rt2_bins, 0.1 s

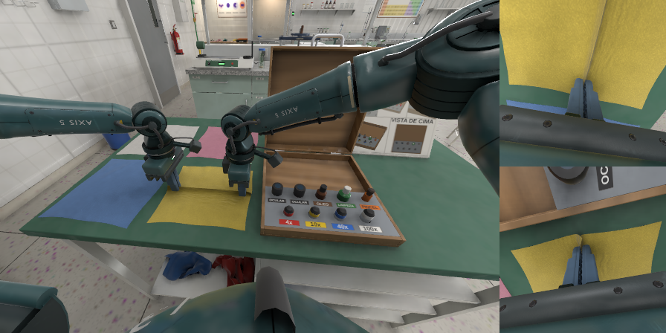R 432 61 818, 0 0 -100, -100 -2 0, 2. L 432 261 818, 0 1 -100, -100 0 0, 2. Base. Head 6 40. Camera 115 9 1180, 76 7 -64, 10 -100 0

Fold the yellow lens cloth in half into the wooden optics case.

0 129 128 137 128 128 128 245 128 128 137 128 128 128 243 128 128 128 128 128
